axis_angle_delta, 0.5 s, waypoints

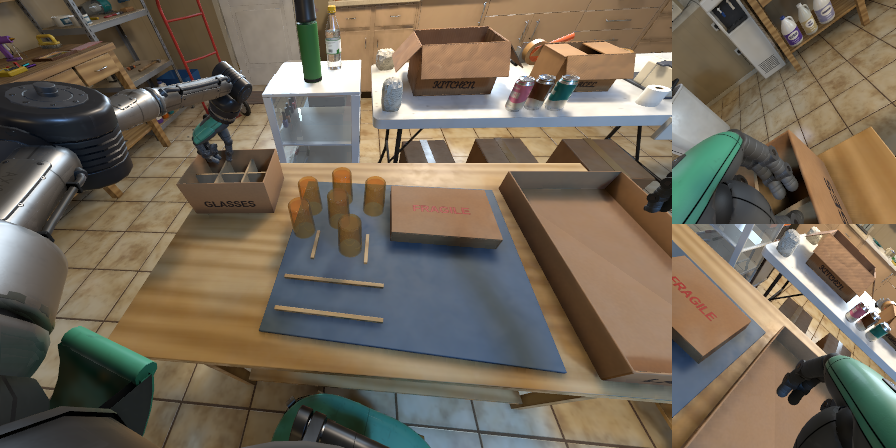R 502 -326 205, 0 0 -100, 93 37 0, 60, tips 15 9 124, 23 84 125, 7 85 125, -10 40 66, -21 39 60. L 590 549 100, 2 3 -100, 36 -93 -2, 16, tips 15 -31 124, 23 -62 125, 7 -63 125, -10 -40 66, -22 -39 60. Base. Head 20 40. Camera 151 29 474, 60 26 -75, 34 -94 -6

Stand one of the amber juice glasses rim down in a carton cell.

right position: 0.0 0.0 0.0; gripper: 6.0; thumb: 0.0 0.0 0.0; index: 0.0 0.0 0.0; middle: 0.0 0.0 0.0; ring: 0.0 0.0 0.0; little: 0.0 0.0 0.1
left position: 0.0 0.1 4.7; rotation: 0.12 0.95 0.28 0.1; thumb: 0.0 0.0 0.0; index: 0.0 0.0 0.0; middle: 0.0 0.0 0.0; ring: 0.0 0.0 0.0; little: 0.1 0.0 -0.1
base: 0.0 0.0 0.0
